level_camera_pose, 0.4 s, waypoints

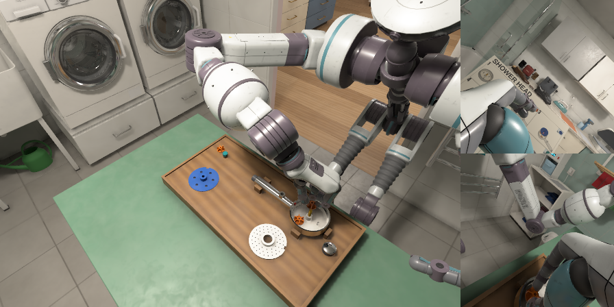R 189 615 416, 1 100 0, 93 0 -36, 5, tips 22 40 153, 24 75 155, 9 55 79. L 252 425 103, -94 19 27, 28 7 96, 119, tips 21 13 152, 30 -130 154, 6 -130 154. Camera 701, -3 71 70, 100 5 0
R547654354501600500593500464005t500500500i500500500m500500500 L563606276406519527528507596119t500500500i500500500m500500500

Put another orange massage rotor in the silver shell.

R547656354501600500593500463000t502507498i500493498
